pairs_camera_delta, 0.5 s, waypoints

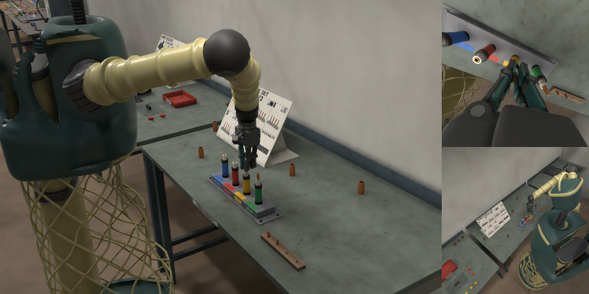R 100 62 1732, 5 90 42, 61 31 -73, 8. Base. Camera 957, -5 -90 -43

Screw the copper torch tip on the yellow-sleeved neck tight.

position x=+2 y=+2 z=-7 rotation rx=+1.9 ry=+32.0 rz=+14.9 grip=-8 | base forward=+0 left=+0 turn_left=+0.0
